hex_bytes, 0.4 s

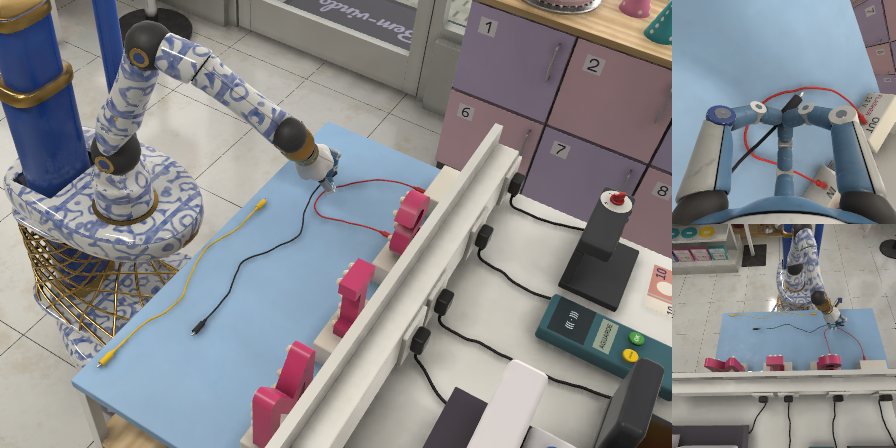R 74 1171 1258, 38 83 41, 92 -27 -30, 1, tips 0 -11 133, 6 3 130, -7 6 134. Base. Camera 1225, 6 72 69, 100 -8 0

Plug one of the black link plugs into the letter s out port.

62A96C6915656BFC41FFF80082C7E57D17E37D58317E87CC800800800
